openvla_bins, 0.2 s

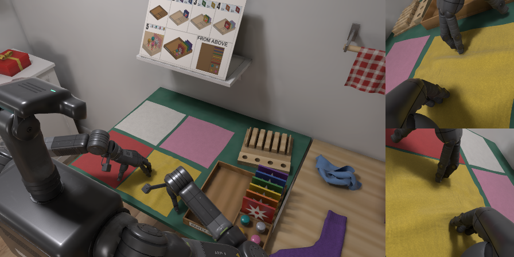R -71 251 1125, 5 78 63, -23 -60 76, 96, tips 15 -12 123, 22 105 124, 3 104 126, -13 107 121, -28 104 102. L -233 189 1200, -4 74 67, -97 14 -21, 96, tips 15 12 123, 21 -105 124, 3 -105 126, -13 -106 121, -28 -104 103. Base. Camera 956, -3 -74 -67

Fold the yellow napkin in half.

126 127 129 128 128 128 254 128 128 128 128 128 128 128 129 127 128 128 128 128 128 128 130 129 127 128 128 128 255 128 128 128 128 128 128 128 128 128 128 128 128 128 128 128 128 128 128
